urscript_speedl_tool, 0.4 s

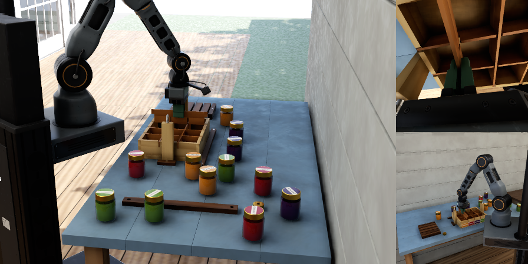R -63 592 1812, 0 100 0, -15 0 -99, 3. Base. Camera 1492, 0 34 94, 100 -1 0

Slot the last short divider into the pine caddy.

speedl(in_tool([0.001, 0.000, 0.076, 0.00, 0.00, 0.00]), a=5)
rq_move(254)
set_base([0.000, 0.000, 0.000])
